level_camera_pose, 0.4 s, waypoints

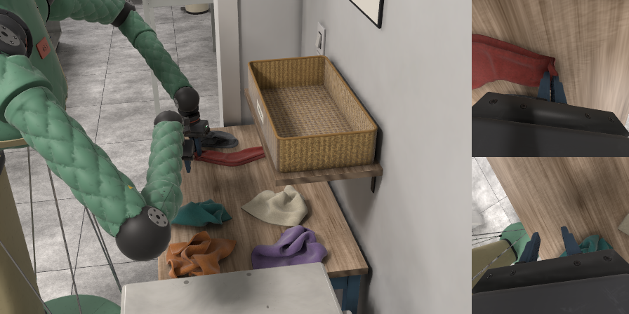R -207 970 1546, 4 93 38, 99 1 -13, 43. L -175 1075 1820, 11 99 -4, -94 12 33, 5. Base. Camera 1871, -2 52 86, 100 3 0
R448743636504593538599501487043 L456769705511599496406512533005 B500500500

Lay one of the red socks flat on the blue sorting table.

L459763704505600498406505533000
